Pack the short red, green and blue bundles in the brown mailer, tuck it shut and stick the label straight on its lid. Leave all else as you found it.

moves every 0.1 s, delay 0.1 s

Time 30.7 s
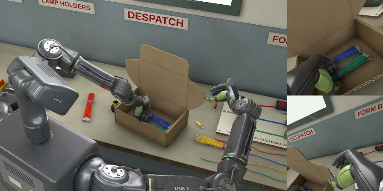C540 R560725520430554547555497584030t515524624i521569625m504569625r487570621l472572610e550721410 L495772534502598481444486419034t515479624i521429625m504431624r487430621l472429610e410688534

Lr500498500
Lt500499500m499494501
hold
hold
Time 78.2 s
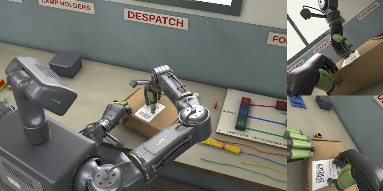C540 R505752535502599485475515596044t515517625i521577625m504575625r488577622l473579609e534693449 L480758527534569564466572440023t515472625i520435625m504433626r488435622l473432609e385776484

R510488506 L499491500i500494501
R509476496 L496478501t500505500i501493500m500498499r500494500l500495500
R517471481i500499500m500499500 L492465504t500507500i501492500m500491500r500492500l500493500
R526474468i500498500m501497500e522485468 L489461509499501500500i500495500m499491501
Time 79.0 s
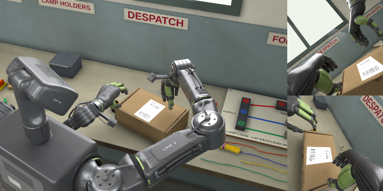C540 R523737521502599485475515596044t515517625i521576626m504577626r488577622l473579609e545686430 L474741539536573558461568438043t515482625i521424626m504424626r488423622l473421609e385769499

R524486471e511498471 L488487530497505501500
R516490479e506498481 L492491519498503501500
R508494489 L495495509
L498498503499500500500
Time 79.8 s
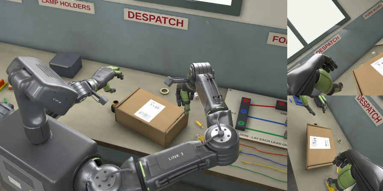C540 R533732510502599484475516596044t515517625i521576626m504577626r488577622l473579609e549685420 L470736551538577552456564437044t515483625i521424626m504424625r488423622l473421609e381764507

L500500498
hold
hold
hold
hold
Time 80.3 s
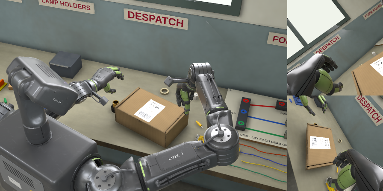C540 R533732510502599484475516596044t515517625i521576626m504577626r488577622l473579609e549685420 L470736551538577552456564437044t515483625i521424626m504424625r488423622l473421609e381764507

hold
hold
hold
hold
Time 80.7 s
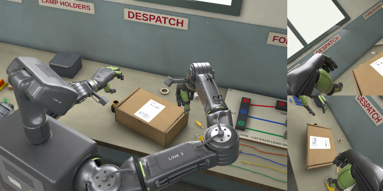C540 R533732510502599484475516596044t515517625i521576626m504577626r488577622l473579609e549685420 L470736551538577552456564437044t515483625i521424626m504424625r488423622l473421609e381764507

hold
hold
hold
hold
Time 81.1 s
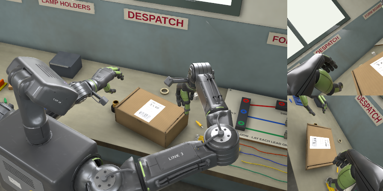C540 R533732510502599484475516596044t515517625i521576626m504577626r488577622l473579609e549685420 L470736551538577552456564437044t515483625i521424626m504424625r488423622l473421609e381764507

done
